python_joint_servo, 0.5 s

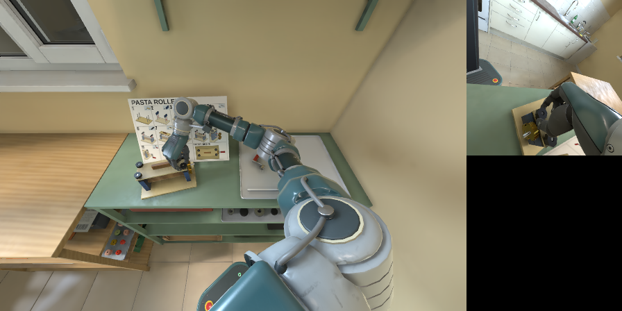R joints 55 39 -49 85 96 -92 -70, 522 -125 121, 0 -1 -100, -30 96 -1, 9, tips 13 29 124, 16 62 125, 7 44 67, -10 40 60, -21 39 54. Torso joints 722. Base. Head -39 50. Camera 114 -52 619, 50 -40 -77, -63 -78 0
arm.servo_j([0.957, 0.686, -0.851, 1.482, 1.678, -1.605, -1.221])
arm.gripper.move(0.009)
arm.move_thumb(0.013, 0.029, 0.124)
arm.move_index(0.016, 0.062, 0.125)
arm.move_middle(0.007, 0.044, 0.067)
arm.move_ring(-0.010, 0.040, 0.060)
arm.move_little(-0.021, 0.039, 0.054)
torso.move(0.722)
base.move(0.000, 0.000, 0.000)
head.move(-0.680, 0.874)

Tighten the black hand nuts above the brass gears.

arm.servo_j([0.818, 0.851, -0.810, 1.797, 1.410, -1.228, -0.465])
arm.gripper.move(0.000)
arm.move_thumb(0.017, 0.046, 0.119)
arm.move_index(0.018, 0.046, 0.120)
arm.move_middle(0.007, 0.044, 0.064)
arm.move_ring(-0.009, 0.040, 0.058)
arm.move_little(-0.021, 0.040, 0.051)
torso.move(0.723)
